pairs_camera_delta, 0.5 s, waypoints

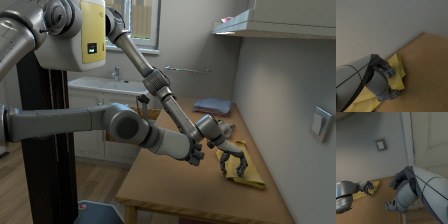R 49 113 668, 23 39 89, 92 20 -33, 43, tips 14 21 134, 25 80 135, 7 80 135, -12 81 131. L 273 255 965, 2 95 32, -100 -1 9, 43, tips 14 -21 134, 25 -80 135, 6 -80 135, -12 -81 131. Base. Camera 1363, 8 -94 -33

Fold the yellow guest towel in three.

R: position x=+0 y=+0 z=+0 grip=-1 thumb thumb_x=+0 thumb_y=+0 thumb_z=-1 | L: position x=-1 y=+5 z=+1 rotation rx=-0.1 ry=+0.0 rz=+0.0 grip=-2 thumb thumb_x=+1 thumb_y=-2 thumb_z=+0 index index_x=+0 index_y=+1 index_z=+0 middle middle_x=+0 middle_y=+2 middle_z=+0 ring ring_x=+0 ring_y=+2 ring_z=+0 | base forward=+0 left=+0 turn_left=+0.0
